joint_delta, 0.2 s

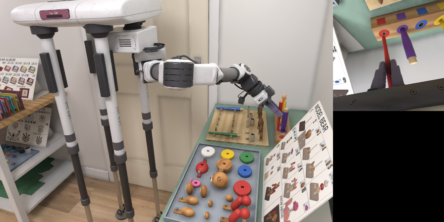R joints 59 102 -98 129 -132 65 -95, 774 32 156, 71 1 -70, 0 100 1, 12. Torso joints 643. Base. Camera 685 -1002 615, -33 85 -41, 94 33 -6

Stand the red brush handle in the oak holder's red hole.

R502498499501497498500488 B500500500
